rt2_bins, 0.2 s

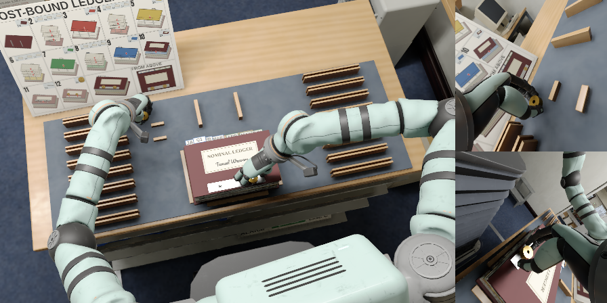R 327 -42 100, 1 -1 -100, -16 99 -1, 30, tips 13 18 105, 20 61 105, 5 61 106. L 578 198 20, 0 0 -100, -86 51 0, 17, tips 13 -23 105, 20 -53 105, 5 -54 105. Base. Camera 57 90 1132, 32 -8 -95, -21 -98 1

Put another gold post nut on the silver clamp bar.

0 128 129 128 128 129 213 158 128 128 128 128 128 128 128 128 128 128 128 128 128 128 128 246 128 128 128 128 128 128 128 128 128 128 128 128
